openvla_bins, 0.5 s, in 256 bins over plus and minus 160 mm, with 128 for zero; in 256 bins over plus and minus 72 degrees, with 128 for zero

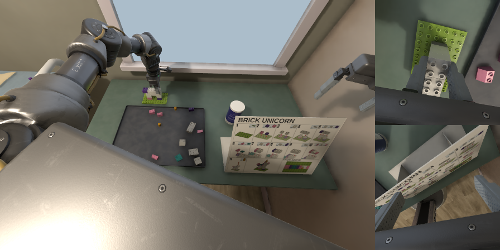R 456 -73 404, 0 52 85, 92 33 -20, 110. L -184 -220 853, 0 52 85, -4 85 -52, 30. Head 23 58. Camera 693, 0 -52 -85

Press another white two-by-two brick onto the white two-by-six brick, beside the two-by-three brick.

128 128 128 128 128 128 255 128 128 128 128 128 128 110 128 128
